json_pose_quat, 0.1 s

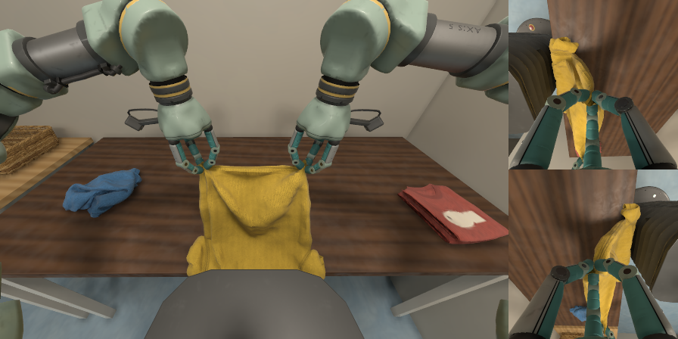R 414 -119 1056, 6 8 -99, -81 58 0, 2, tips 0 -7 147, 8 6 146, -9 6 146. L 415 121 1057, 6 -8 -100, 82 58 0, 2, tips 0 5 147, 10 -7 146, -7 -6 146. Base. Head 0 40. Camera 110 0 1299, 76 0 -65, 0 -100 0
{"right": {"position": [0.414, -0.119, 1.056], "rotation": [0.044, -0.457, 0.888, 0.024], "gripper": 0.002, "thumb": [0.000, -0.007, 0.147], "index": [0.008, 0.006, 0.146], "middle": [-0.009, 0.006, 0.146]}, "left": {"position": [0.415, 0.121, 1.057], "rotation": [0.044, 0.459, 0.887, -0.022], "gripper": 0.002, "thumb": [0.000, 0.005, 0.147], "index": [0.010, -0.007, 0.146], "middle": [-0.007, -0.006, 0.146]}, "base": [0.000, 0.000, 0.000], "head": [0.000, 0.699]}

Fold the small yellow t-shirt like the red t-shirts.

{"right": {"position": [0.438, -0.119, 1.033], "rotation": [0.049, -0.450, 0.892, 0.016], "gripper": 0.044, "thumb": [0.000, 0.026, 0.122], "index": [-0.029, -0.017, 0.110], "middle": [0.027, -0.016, 0.111]}, "left": {"position": [0.438, 0.121, 1.033], "rotation": [0.043, 0.452, 0.891, -0.012], "gripper": 0.045, "thumb": [0.000, -0.029, 0.121], "index": [-0.027, 0.016, 0.111], "middle": [0.028, 0.016, 0.111]}}
